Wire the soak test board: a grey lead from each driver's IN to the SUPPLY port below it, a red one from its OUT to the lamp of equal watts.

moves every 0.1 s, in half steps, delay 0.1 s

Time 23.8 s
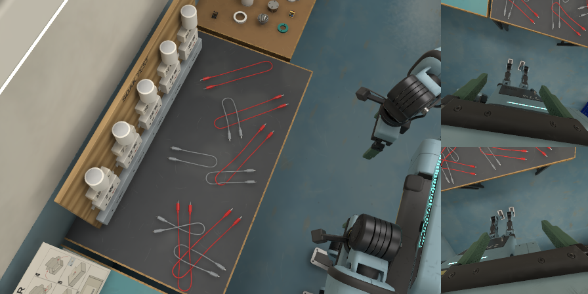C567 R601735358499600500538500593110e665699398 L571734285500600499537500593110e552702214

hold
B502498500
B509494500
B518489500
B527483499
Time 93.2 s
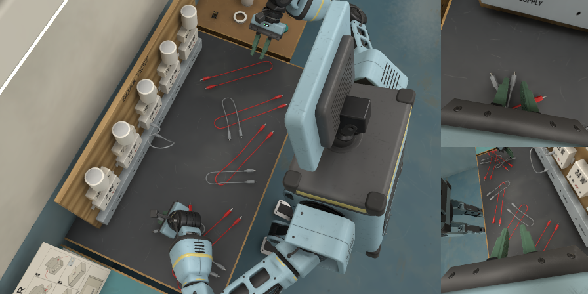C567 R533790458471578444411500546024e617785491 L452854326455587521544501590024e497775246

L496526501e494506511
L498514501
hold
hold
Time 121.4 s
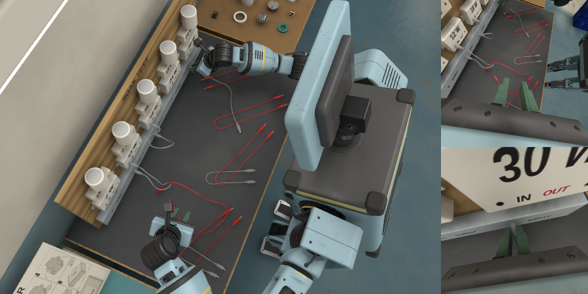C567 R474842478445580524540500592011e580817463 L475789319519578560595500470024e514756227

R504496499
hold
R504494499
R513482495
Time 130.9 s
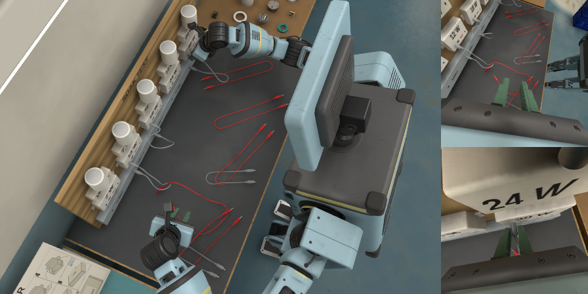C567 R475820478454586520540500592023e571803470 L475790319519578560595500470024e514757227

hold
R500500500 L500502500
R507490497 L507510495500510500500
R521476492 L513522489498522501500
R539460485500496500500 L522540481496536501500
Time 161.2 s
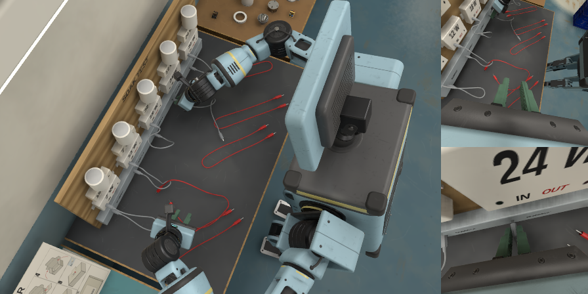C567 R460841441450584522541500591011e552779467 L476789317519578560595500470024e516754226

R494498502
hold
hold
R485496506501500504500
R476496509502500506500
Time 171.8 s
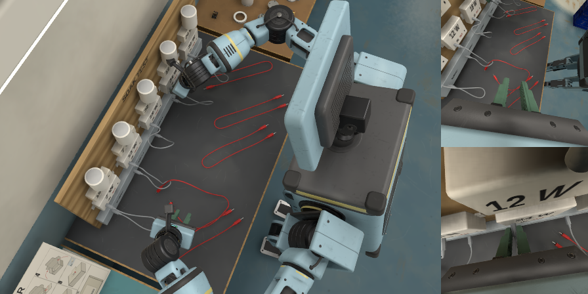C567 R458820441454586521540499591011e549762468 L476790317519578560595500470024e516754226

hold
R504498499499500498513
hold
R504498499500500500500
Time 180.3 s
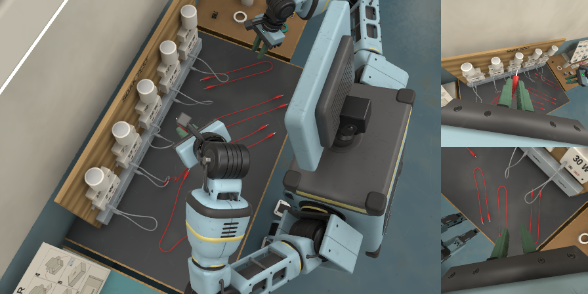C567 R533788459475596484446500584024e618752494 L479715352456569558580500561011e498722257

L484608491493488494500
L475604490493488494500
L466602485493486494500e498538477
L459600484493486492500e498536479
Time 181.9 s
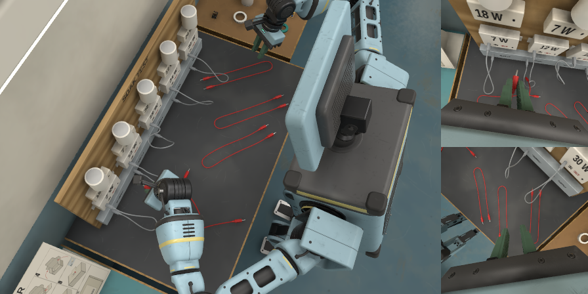C567 R534788459475596484446500584024e618752494 L446803339455586524546500589011e491755251

L430568525500492500500e473522551
L432558529500492500500
L447542523
L466528513501498502500
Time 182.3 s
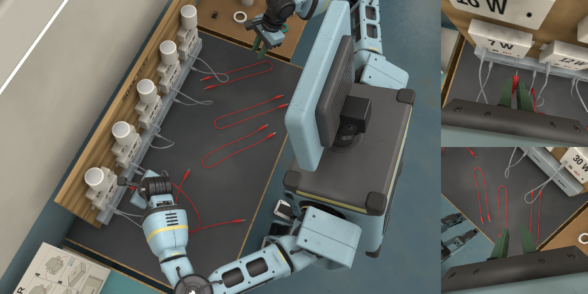C567 R533788459475596484446500584024e618752494 L431819344455587520540500592011e486760262

L483510507
hold
hold
hold
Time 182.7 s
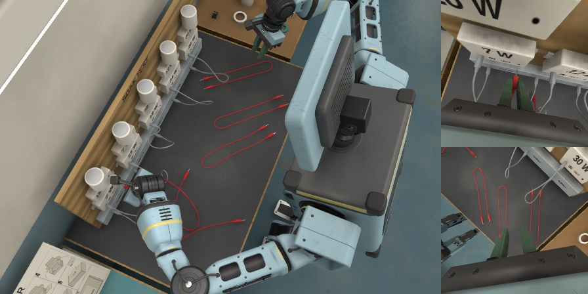C567 R533788459475596484446500584024e618752494 L426823345454586520539500592011e484762265

hold
L500500500
L498500501
L491502505
L484502508499498498500
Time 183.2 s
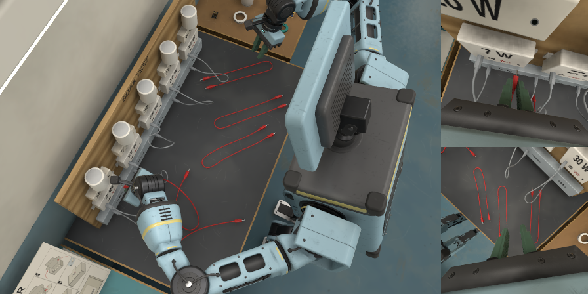C567 R534788459475596484446500584024e618752494 L426823345454586520539500592011e484762265

L480502510
L480500510500500500500
L483500507
L487498505
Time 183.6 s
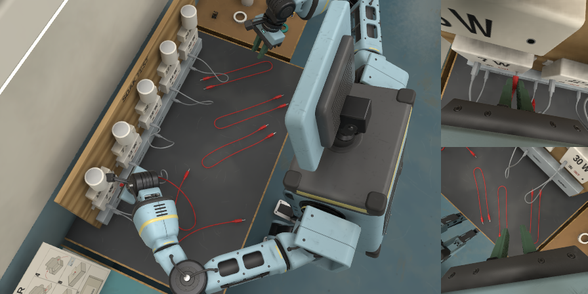C567 R534788459475596484446500584024e618752494 L423823347455587519539500592011e483763269

hold
L491498504
hold
hold
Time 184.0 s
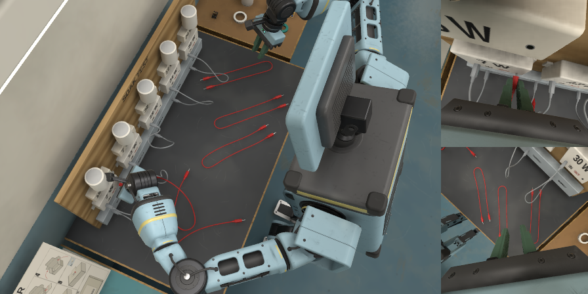C567 R534788459475595484446500584024e618752494 L422823347455587519539500592011e483763270

L483498507502500506500
L478498511
L478498509
L481498507
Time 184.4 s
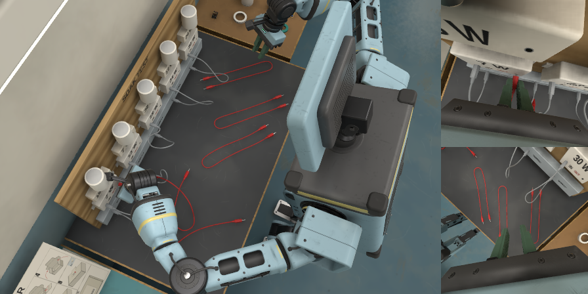C567 R534788459475595484446500584024e618752494 L421823348455587518539500592011e483763271

L493500503
L506500498503500501500
hold
L506500500500500500500
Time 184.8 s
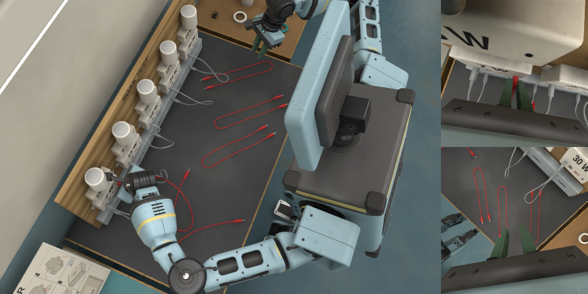C567 R533788459475596484446500584024e618752494 L420823348454587520539500592011e483763270

hold
hold
L506500498499500498521
hold
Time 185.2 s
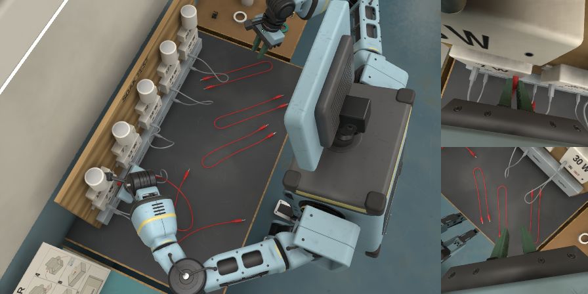C567 R533788459475596484446500584024e618752494 L421823348454587519539500592013e483763270

hold
hold
L504494499e500490496
L511484496e504484488
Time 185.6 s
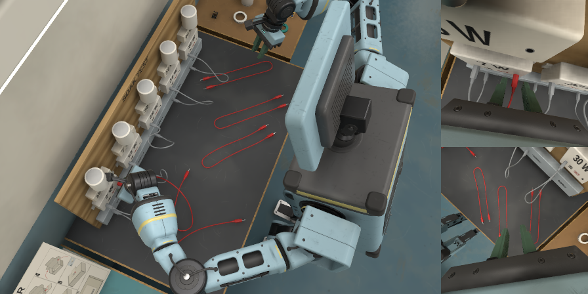C567 R533788459475596484446500584024e618752494 L421823348455587519539500592032e483763270

L529470491500502500500
L547458484
L565466485499504496500
L579486493497510493500
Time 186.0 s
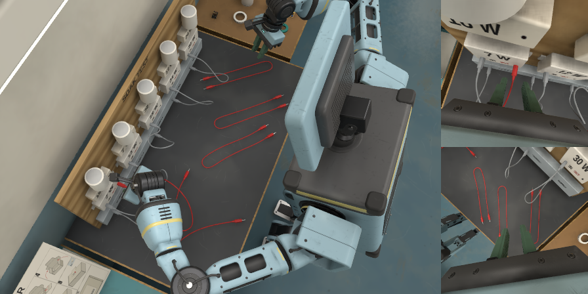C567 R533788459475596484446500584024e618752494 L429816345455587520540500592032e484760265

L587512503495516491500
L585536510494518490500e503504492
L583554515493518488500e499508503
L581560516493518488500
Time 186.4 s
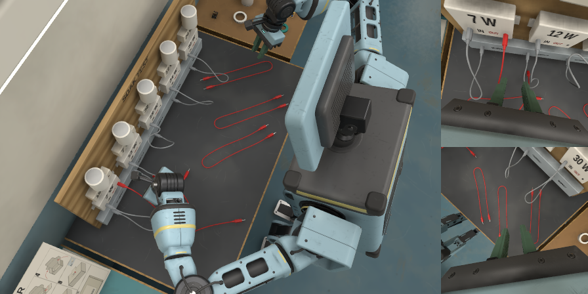C567 R534789459475596484446500584024e618752494 L448820346463591521550500587032e487759260

L580560514491518488500
L575558511491518488500
L562548510495516491500
L544534509496510495500
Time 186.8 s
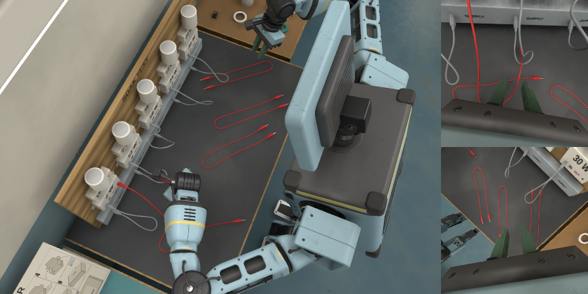C567 R534788459475596484446500584024e618752494 L465832349474594520561500579032e486764262

L526520505499506496500
L509508501
L502502499499500498500
hold
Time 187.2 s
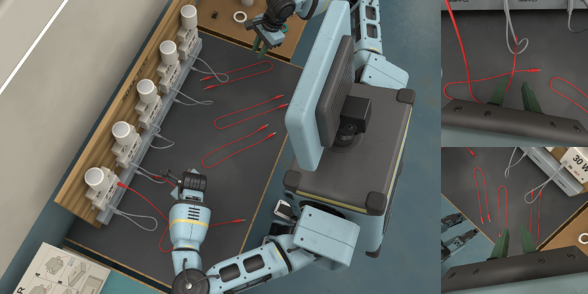C567 R533788459475596484446500584024e618752494 L469836350477595520564500577032e485766263

hold
L496510501
L494522502
L491536504
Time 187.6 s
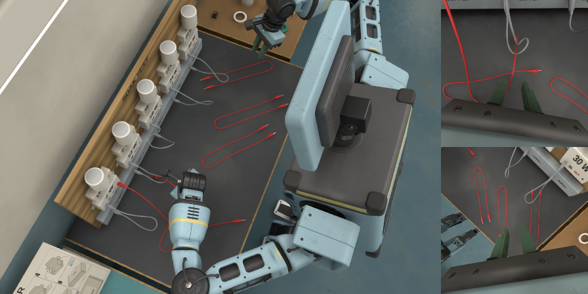C567 R534788459475596484446500584024e618752494 L469838350477595520564500577032e485766264

L488544507e497514514
L490540506501500502500
L493526503
L498514501
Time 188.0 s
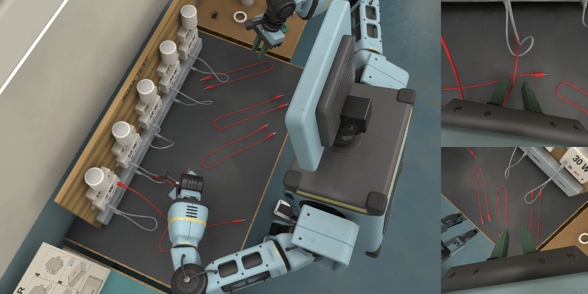C567 R533788459475596484446500584024e618752494 L467846351476595520564500577032e485770266

L500504500
hold
hold
L500500500500500500468
hold
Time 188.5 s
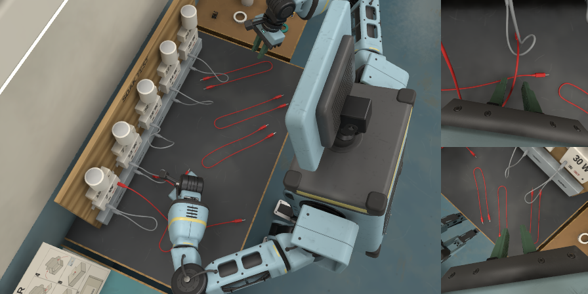C567 R533788459475596484446500584024e618752494 L467847351476595520564500577032e485771266

hold
hold
hold
hold
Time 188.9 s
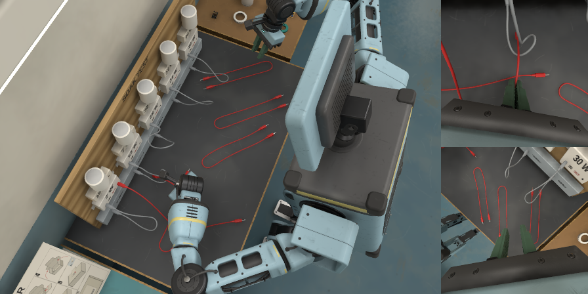C567 R533788459475596484446500584024e618752494 L467847351476595520564500577003e485771266

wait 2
L507498495497500499500
L515496490497500497500
L528496483496500495500
L537494475495500491500
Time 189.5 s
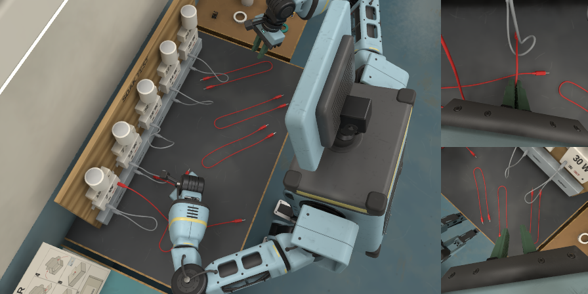C567 R533788459475596484446500584024e618752494 L468847350477596519564500577003e485770266

L544492470492500490500
L546492469492500490500
L545494467492500490500e504488483
L545494467492500490500
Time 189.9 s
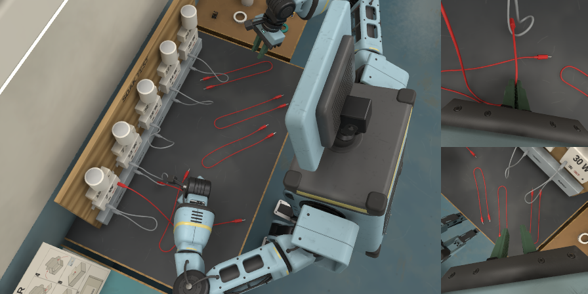C567 R533788459475596484446500584024e618752494 L477845344483598514564500577003e487770262

L546492469492500490500
L543492473493500492500
L531496479493500494500
L520498486496500495500
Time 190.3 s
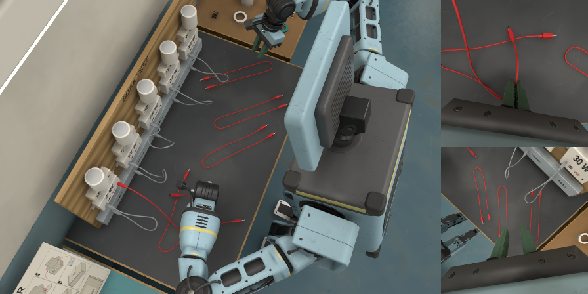C567 R534788459475595484446500584024e618752494 L487843337489599508564500577003e488768258

hold
hold
L500500500
hold
